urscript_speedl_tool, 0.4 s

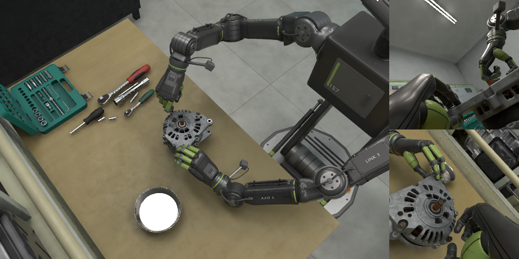R -82 1093 684, -4 100 -4, -46 -6 -89, 9, tips 18 30 107, 18 64 108, 6 44 74, -10 41 66, -22 39 59. L -49 1106 515, -78 30 55, 26 95 -15, 10, tips 15 -33 123, 22 -57 125, 4 -59 125, -12 -54 121, -28 -56 109. Camera 1968, -1 88 47, 100 1 0

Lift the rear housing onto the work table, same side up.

speedl(in_tool([0.085, -0.102, -0.042, -0.87, 0.00, 0.05]), a=5) # right
rq_move(231) # right
set_thumb([0.000, 0.000, 0.000]) # right
set_index([0.000, 0.000, 0.000]) # right
set_middle([0.000, 0.000, 0.000]) # right
set_ring([0.000, 0.000, 0.000]) # right
set_little([0.000, 0.000, 0.000]) # right
speedl(in_tool([0.002, -0.001, -0.002, 0.00, 0.00, 0.00]), a=5) # left
rq_move(254) # left
set_thumb([0.000, 0.000, 0.000]) # left
set_index([0.000, 0.000, 0.000]) # left
set_middle([0.000, 0.000, 0.000]) # left
set_ring([0.000, 0.000, 0.000]) # left
set_little([0.000, 0.000, 0.000]) # left
